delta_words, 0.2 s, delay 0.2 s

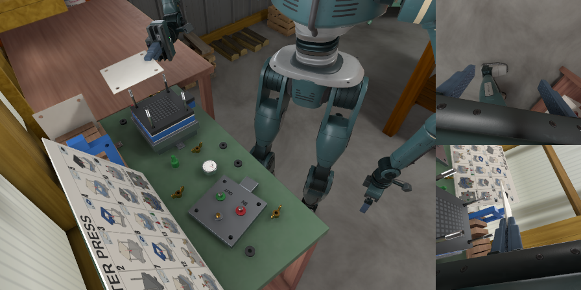R -226 445 719, -24 0 -97, -10 -99 2, 2. L 521 1037 582, 0 100 1, -61 0 -80, 110. Camera 1533, -5 75 65, 100 7 0

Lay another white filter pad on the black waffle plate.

R right 49 down 38 near 14 tipaway 1 ccw 4 tipleft 5 close 2 L right 0
